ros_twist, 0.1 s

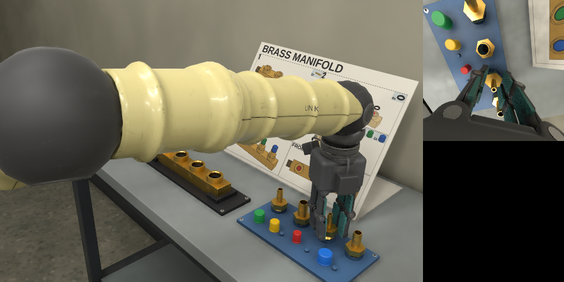R 720 -673 44, 2 0 -100, 84 -54 2, 30. Camera 126 -1006 537, 60 66 -45, 74 -67 0

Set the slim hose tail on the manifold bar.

twist: {linear: {x: -0.011, y: 0.086, z: 0.165}, angular: {x: 0.00, y: 0.00, z: 0.61}}
gripper: {position: 0.020}
